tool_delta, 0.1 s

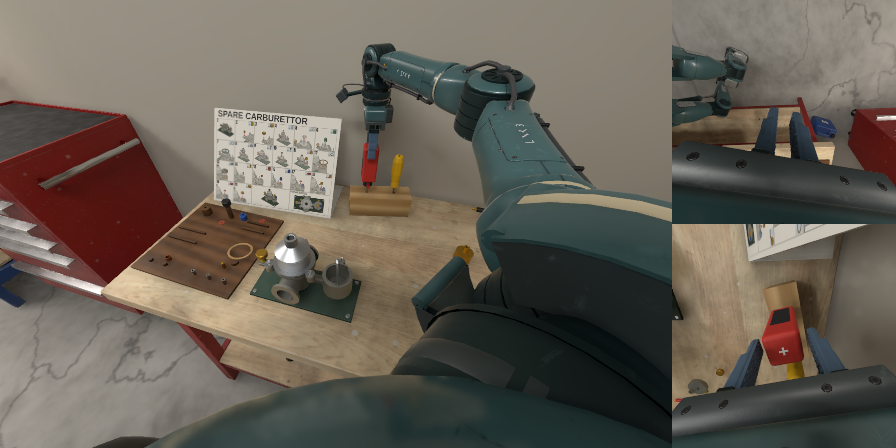R 97 315 654, 0 100 -1, 4 1 100, 57. L -459 230 -45, 0 100 1, -85 -1 53, 16. Base. Head -42 42. Camera 1331, 0 67 74, 100 0 0

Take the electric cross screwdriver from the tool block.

R500500518500500500500 L500500500 B500500500 E501500
